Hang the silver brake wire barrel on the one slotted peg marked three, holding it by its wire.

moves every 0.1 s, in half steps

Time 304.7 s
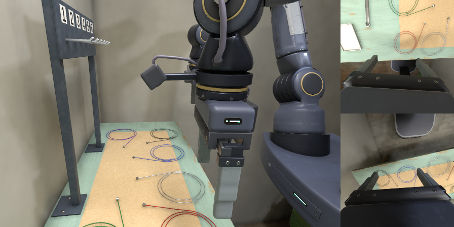C518 R525546412500600500502500400110e589446432 L518546311500600500498500600110e579447282

R502498500500500500491 L502498500
R500500498500496500500
R497502494500490500482
R495504488500478500500
R490506485500466500488
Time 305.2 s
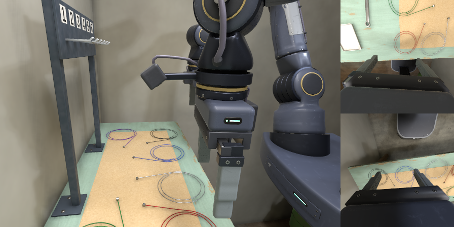C518 R524546411500600500510500401092e587446431 L518546311500600500498500600110e579447282

R486510477500450500500
R481514472500438500491
R479518470500432502500
R478518468500428502491
R478518466500426500500
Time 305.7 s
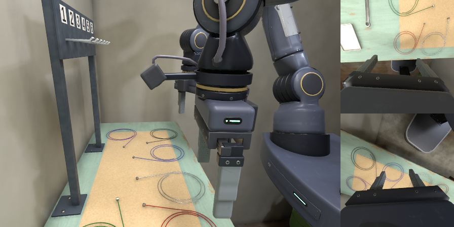C518 R518551403500600500567500426066e578448430 L518546311500600500498500600110e579447282

R478516466500426500491
R476516466498426500500 L502500500
R476518466498424500492
R478518468500426500500
R478518466500426502494
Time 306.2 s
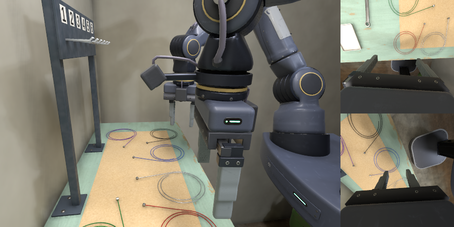C518 R512556394500600500599500486043e567453429 L518546311500600500498500600110e579447282

R476516466500426502500
R476514466500426500494
R476512466500426500500
R476512464498426500494
R474510465500426500500
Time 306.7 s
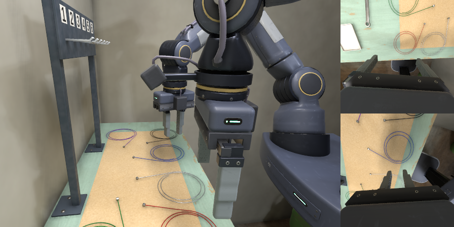C518 R505560385501600500586499552031e556459428 L518546311500600500498500600110e579447282

R474510465500426502493
R474508463498426502500
R474508463498428500494
R474508463500426500500
R474508463500426500496
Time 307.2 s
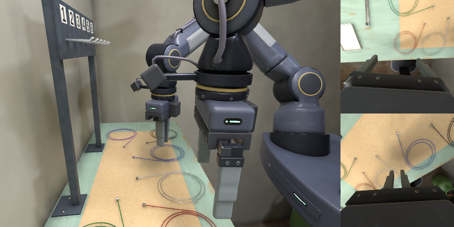C518 R497563375501600500533500595014e546467426 L518546311500600500498500600110e579447282

R474508463500426502500
R476510464500428502500
R478514466500434500500
R481522472498442500500
R486526477498454500500
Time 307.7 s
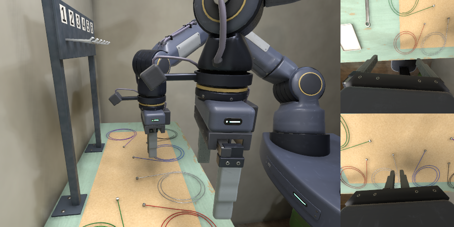C518 R491567366501600500474500596014e537476422 L518546310500600500498500600110e579447282

R490528485500468500500
R495526490500482502500
R500522496
R500512502
R500504502500500500500
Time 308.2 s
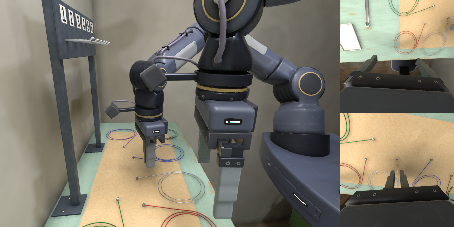C518 R490573364500600500463500593014e534481420 L518546310500600500498500600110e579447282

hold
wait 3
R504498502
hold
hold
R502500500
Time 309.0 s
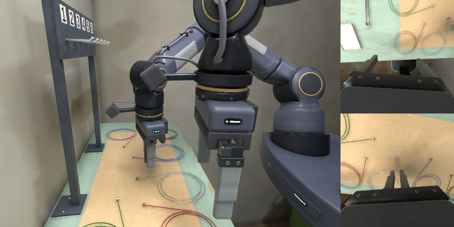C518 R490573364500600500463500593014e534481420 L518546310500600500498500600110e579447282

R502510500500502500500
R502524500
R502538500500502500500
R502544500500504500500
R502540500
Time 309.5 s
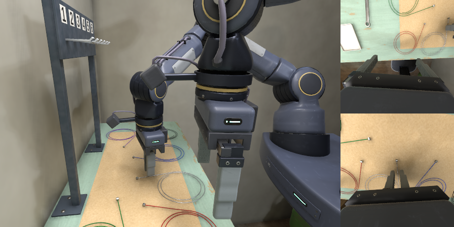C518 R490580364501600500465500594014e531484419 L518546310500600500498500600110e579447282

R500532502
R500522502
R502522502
hold
hold
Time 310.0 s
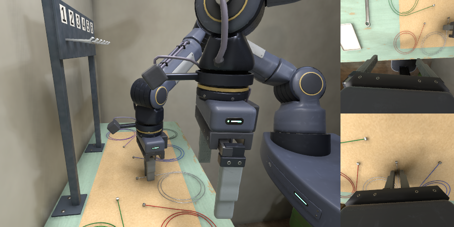C518 R490583364500600500465500594014e531486419 L518546311500600500498500600110e579447282

hold
hold
R502512502
R502504502500500500486
R502502502
hold
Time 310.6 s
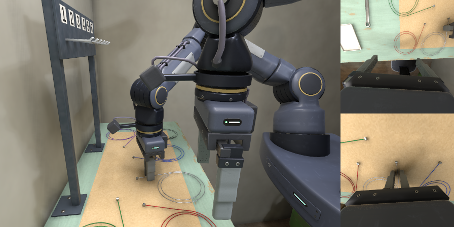C518 R490583364500600500465500594014e531486419 L518546310500600500498500600110e579447282

hold
R502502500
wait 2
R502498500
R502492500
R506478499499500506500e509488511
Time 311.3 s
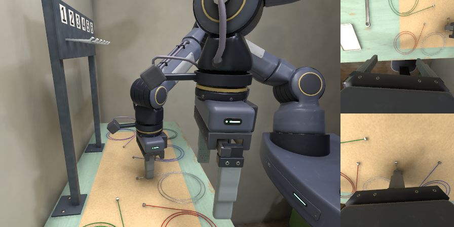C518 R490583364500600500465500594000e531485419 L518546310500600500498500600110e579447282

R508464499495502513500
R514450499492502523500
R518436496489500531500
R522426496486500540500
R524420495483502546500
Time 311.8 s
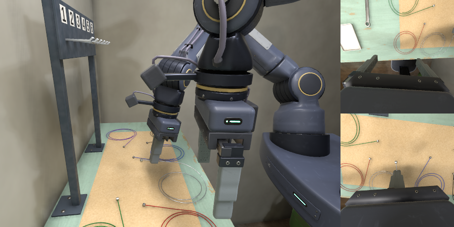C518 R493568363476597492466499594000e543470425 L518546310500600500498500600110e579447282

R527416493481502548500
R529414493483502550500
R531412491483502550500e591436500
R533408488481502552500e581454507
R527408491481504552500
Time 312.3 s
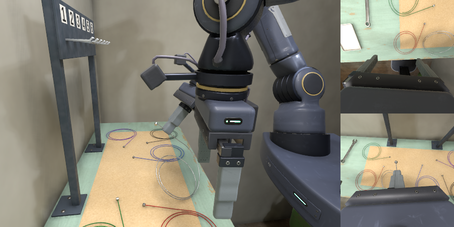C518 R501545361436574479468499595000e567451426 L518546310500600500498500600110e579447282

R517410492483506550500
R496412498485506550500
R473418507485508548500
R448426518487510546500
R428430526489512545500
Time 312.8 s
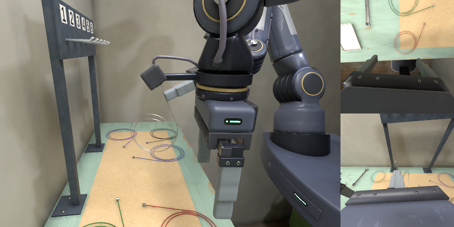C518 R497523362410536476474499597000e574449429 L518546310500600500498500600110e579447282

R417436531490512541500
R415440533490512537500
R423448528493510531500
R432456519495508525500
R447466512496506517500
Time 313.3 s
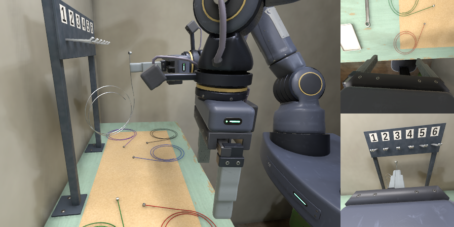C518 R476509369402505483483500599000e564455430 L518546311500600500498500600110e579447282

R462476506499504510500
R478482502
R488490497500500502500
hold
hold
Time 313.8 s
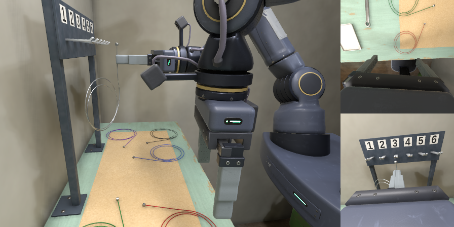C518 R470505370401501485485500599000e561456430 L518546311500600500498500600110e579447282

hold
hold
hold
hold
hold
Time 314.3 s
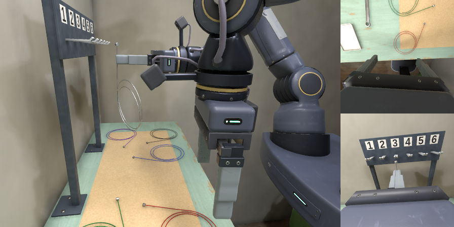C518 R470505370401500485485500599000e561456430 L518546311500600500498500600110e579447282

hold
hold
hold
hold
hold
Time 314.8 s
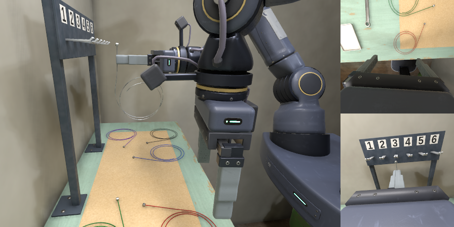C518 R470505370401500485485500599000e561456430 L518546311500600500498500600110e579447282

hold
hold
hold
hold
hold
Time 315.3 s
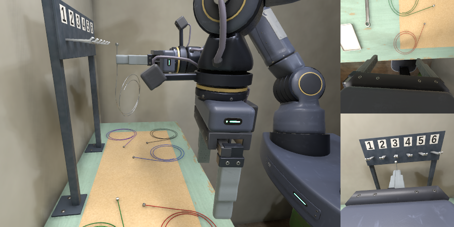C518 R470505370401501485485500599000e561456430 L518546311500600500498500600110e579447282

hold
hold
hold
hold
hold
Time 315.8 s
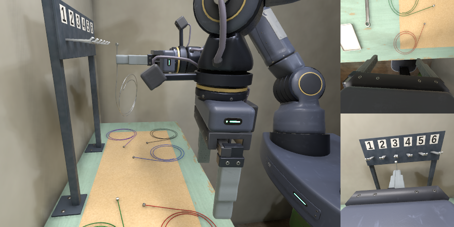C518 R470505370401501485485500599000e561456430 L518546311500600500498500600110e579447282

hold
hold
hold
hold
hold
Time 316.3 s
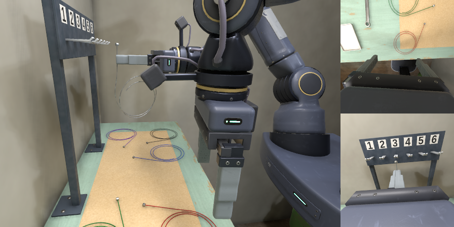C518 R470505370401501485485500599000e561456430 L518546311500600500498500600110e579447282

hold
hold
hold
hold
hold
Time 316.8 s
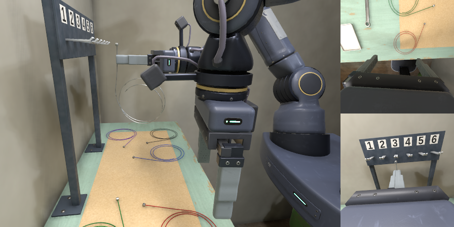C518 R470505370401500485485500599000e561456430 L518546311500600500498500600110e579447282

hold
hold
hold
hold
hold
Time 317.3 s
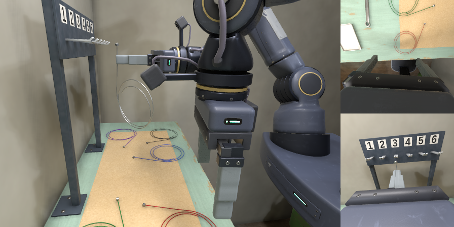C518 R470505370401501485485500599000e561456430 L518546311500600500498500600110e579447282

hold
hold
hold
R496494500
R490488499
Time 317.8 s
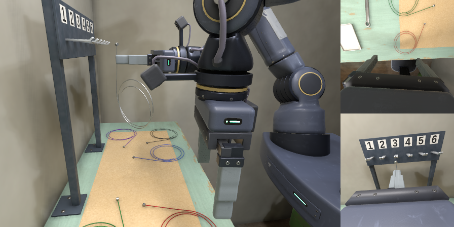C518 R469505370401500485485500599000e561456430 L518546311500600500498500600110e579447282

R484484498
R479480496
R477484496
R479488496
R484494498
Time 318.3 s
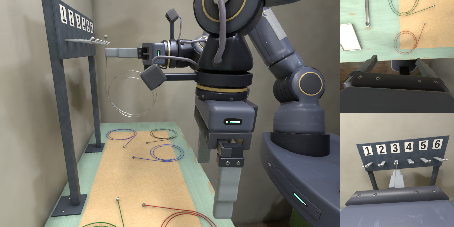C518 R464501369401501485485500599000e560456429 L518546311500600500498500600110e579447282

R486496498
R486498498
R486500498
R486500498
R488500497
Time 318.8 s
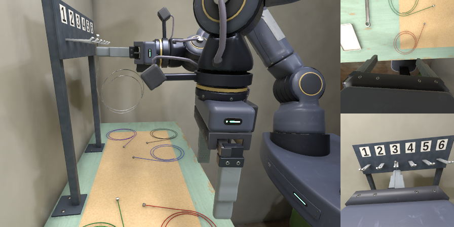C518 R459501368401501485485500599000e558458428 L518546311500600500498500600110e579447282

R494504499
R500508500
R502510502
R502508502
Re493508507
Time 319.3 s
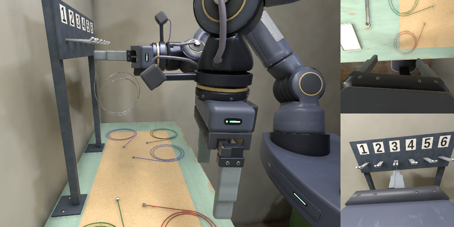C518 R458503368401500485485500599000e556459428 L518546311500600500498500600110e579447282

R502500500
hold
hold
hold
hold
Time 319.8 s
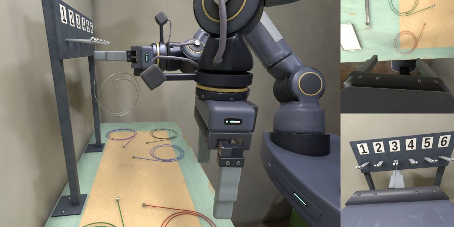C518 R458503368401500485485500599000e555460429 L518546310500600500498500600110e579447282

hold
hold
hold
hold
hold
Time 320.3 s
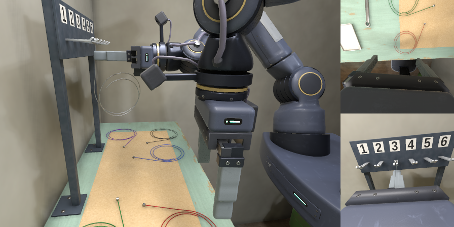C518 R458503368401500485485500599000e555460428 L518546311500600500498500600110e579447282

hold
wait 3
R502500500500500500540
R502500500500500500540
R502500500500500500540
R502500500500500500540
